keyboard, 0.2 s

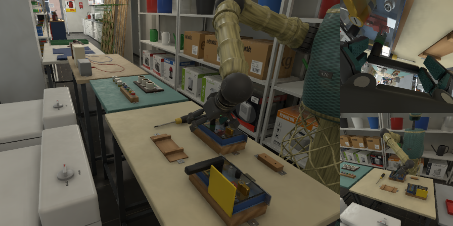R 136 364 762, -24 75 61, -91 5 -41, 112. Camera 452, 1 40 92, 100 -2 0

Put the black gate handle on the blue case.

> r15
